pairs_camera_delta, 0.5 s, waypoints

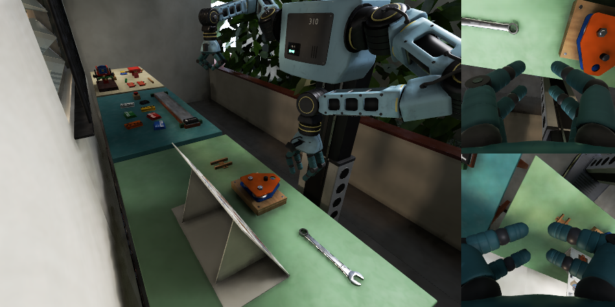R -87 -385 1134, 2 86 50, 89 21 -41, 19, tips 19 -17 109, 19 18 109, -19 17 109, -19 -17 109. L 224 55 752, 2 87 50, -62 -38 68, 30, tips 18 23 131, 19 -23 131, -19 -23 131, -19 23 131. Base. Camera 620, -2 -86 -50

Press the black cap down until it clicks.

done
